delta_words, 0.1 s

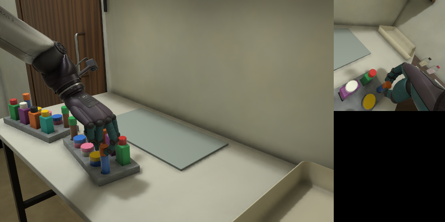R -147 341 631, 5 100 1, 87 -3 -50, 16, tips 14 31 124, 24 62 125, 7 62 125, -10 43 56, -22 42 51. Base. Camera 430, 0 37 93, 100 -1 0

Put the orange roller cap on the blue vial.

R up 3 open 4t500497500i499503500m500504500r500500500l500500500 B500500500
